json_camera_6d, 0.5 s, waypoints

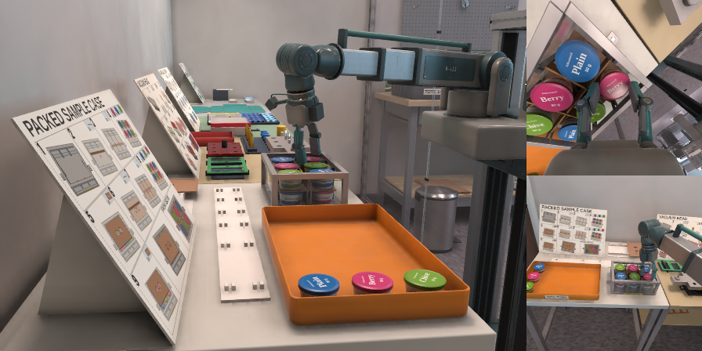R 108 -51 1187, 15 90 41, 61 -41 67, 49. Camera 328, 0 -97 -24
{"arm": {"position": [0.108, -0.051, 1.187], "rotation": [-0.776, -0.150, 0.613, 0.612, -0.414, 0.674], "gripper": 0.049}}

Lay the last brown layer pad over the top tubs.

{"arm": {"position": [0.068, -0.105, 1.152], "rotation": [-0.776, -0.150, 0.612, 0.612, -0.413, 0.675], "gripper": 0.031}}
